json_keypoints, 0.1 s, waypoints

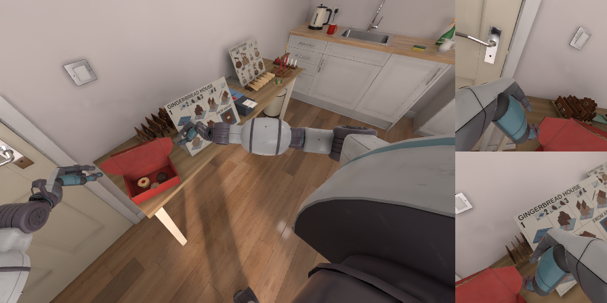R 740 -200 936, 37 73 -57, 89 -46 0, 19, tips 21 31 153, 23 85 154, 9 55 93. L 770 176 935, 28 -77 -57, -94 -35 1, 19, tips 21 -31 154, 22 -85 155, 9 -55 93. Base. Camera 135 -46 1507, 53 -38 -76, -58 -81 0
{"right": {"points": [695.1, -287.9, 1004.3, 722.8, -191.4, 935.7, 757.4, -209.3, 935.5], "thumb": [20.9, 30.7, 153.1], "index": [22.5, 85.4, 154.3], "middle": [8.9, 54.8, 93.2]}, "left": {"points": [736.8, 268.0, 1003.7, 752.0, 168.9, 934.9, 788.6, 182.4, 934.6], "thumb": [21.1, -30.5, 153.6], "index": [22.4, -85.4, 155.1], "middle": [8.8, -54.6, 92.8]}, "base": [0.0, 0.0, 0.000]}

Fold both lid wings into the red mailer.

{"right": {"points": [702.2, -264.3, 1004.2, 734.7, -170.7, 935.0, 760.9, -184.4, 935.0], "thumb": [20.9, 36.7, 153.1], "index": [23.6, 77.1, 154.3], "middle": [8.9, 54.7, 93.3]}, "left": {"points": [737.4, 246.0, 1004.2, 756.4, 148.2, 935.6, 786.0, 159.2, 935.2], "thumb": [21.1, -33.9, 153.6], "index": [22.4, -82.1, 155.1], "middle": [7.8, -54.6, 92.8]}, "base": [0.1, -0.1, 0.000]}
